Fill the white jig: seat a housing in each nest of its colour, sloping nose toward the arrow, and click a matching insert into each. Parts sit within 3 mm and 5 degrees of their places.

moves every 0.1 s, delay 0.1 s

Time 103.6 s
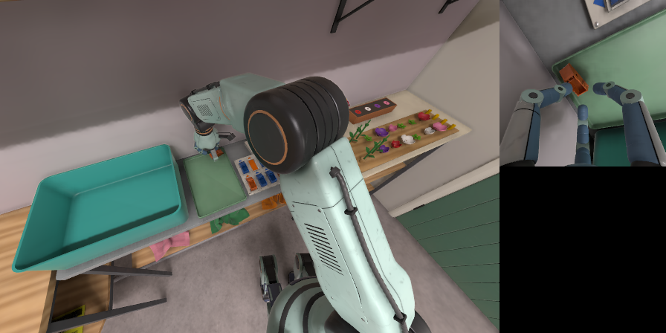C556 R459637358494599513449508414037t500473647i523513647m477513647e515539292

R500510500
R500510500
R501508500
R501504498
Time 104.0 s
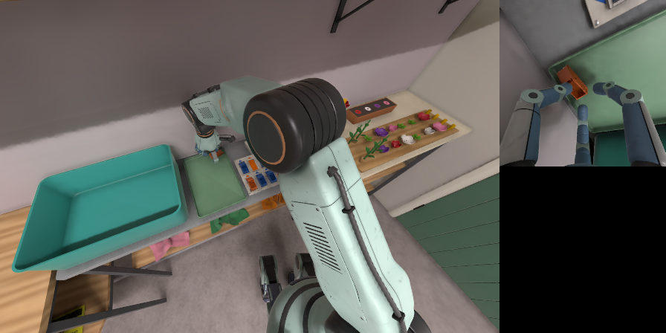C556 R459640358494599513449508414037t500473647i523513647m477513647e514540292

R502501496
R503500492
R505500489
R506500486
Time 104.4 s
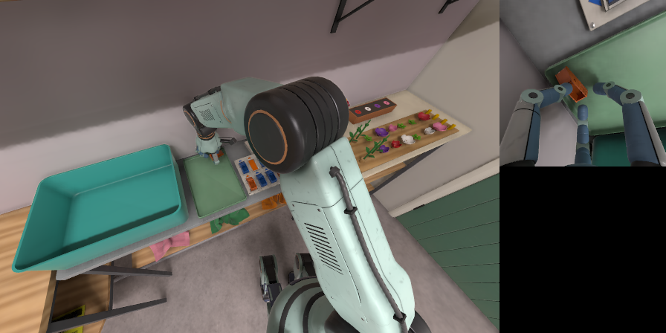C556 R460641357494599513449508414037t500473647i523513647m477513647e515539292

R506500485
R506500486
R505500487
R504500490
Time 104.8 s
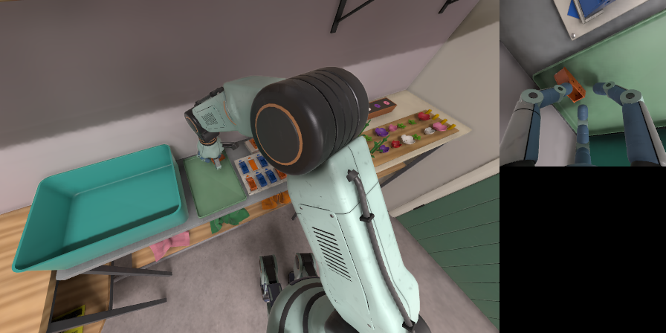C556 R463641351494599513449508414037t500473647i523513647m477513647e517534288

R502500494
R501498498
R500496499
R500493500
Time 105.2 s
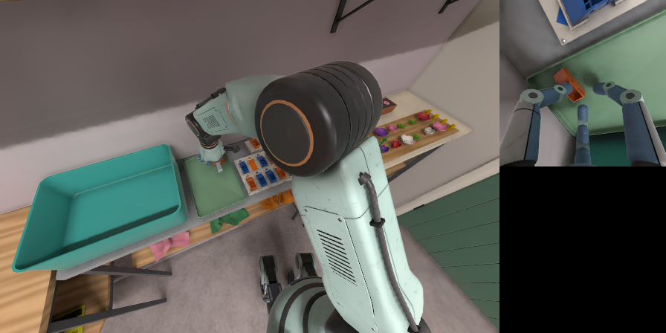C556 R464641348494599513449508414037t500473647i523513647m477513647e518532287

R500491500499502500500
R500490501499508501500
R500490502498515502500t500498500i502501500m498501500
R500491503497524502500
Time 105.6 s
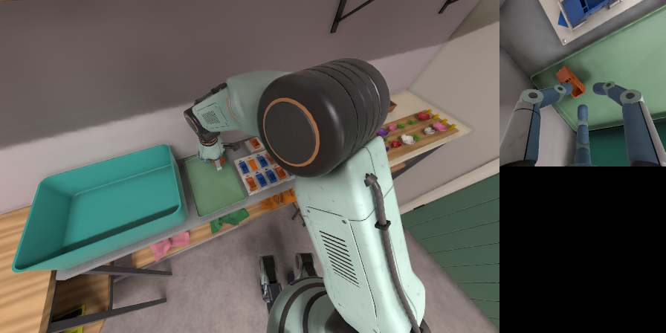C556 R464637348494599512445507417037t500473647i523513647m477513647e519531286

R500494504496532502500
R499497504495538502500
R499499505495541502500
R500500505496542502500
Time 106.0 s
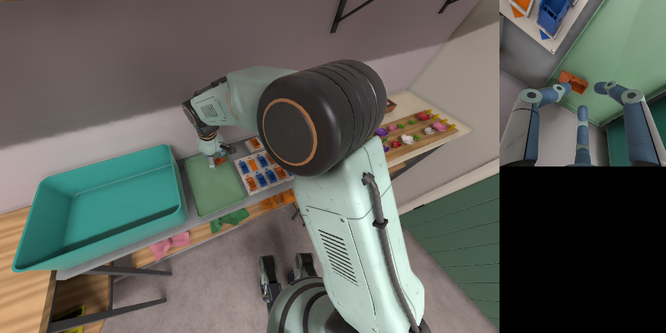C556 R464634349495600508413500450041t500471647i525514647m475514647e519532287

R500500505496543502500
R500500504496541501500
R499501504496539500500
R499502504497533500500
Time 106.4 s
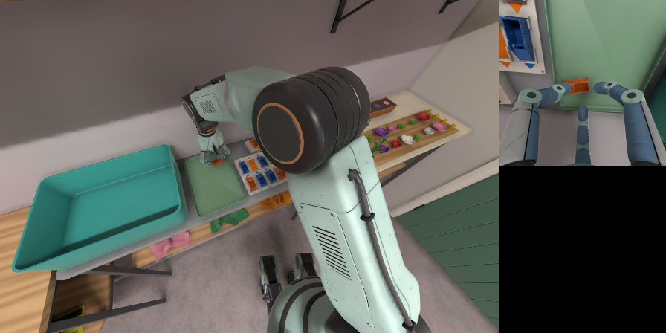C556 R464634351497600504401497510041t500471647i525514647m475514647e517535289

R500502503498526500500
R500503502498517500500
R500504501499510500500
hold
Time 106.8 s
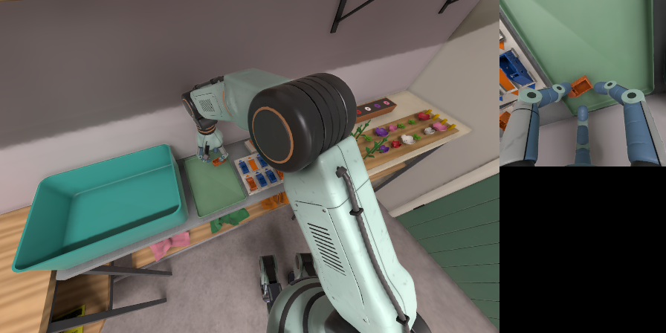C556 R463635352499600500413499549041t500471647i525514647m475514647e516538292

hold
hold
hold
hold
R500505499499493499500
